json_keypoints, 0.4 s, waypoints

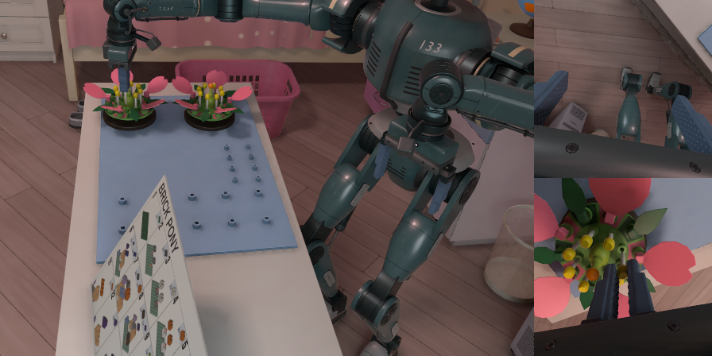R 515 -529 122, 0 0 -100, 68 74 0, 11. L 409 252 257, 0 0 -100, 0 -100 0, 110. Base. Camera 1157 624 858, -57 -55 -61, -74 66 10
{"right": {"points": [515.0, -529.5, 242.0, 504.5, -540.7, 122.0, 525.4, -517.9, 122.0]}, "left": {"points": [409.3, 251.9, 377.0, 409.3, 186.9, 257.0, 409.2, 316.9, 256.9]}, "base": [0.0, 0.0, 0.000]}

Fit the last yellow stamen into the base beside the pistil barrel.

{"right": {"points": [514.9, -529.6, 232.1, 508.0, -536.7, 112.1, 521.5, -522.0, 112.1]}, "left": {"points": [409.4, 251.9, 377.2, 409.4, 186.8, 257.2, 409.3, 316.8, 257.2]}, "base": [0.1, 0.1, 0.000]}
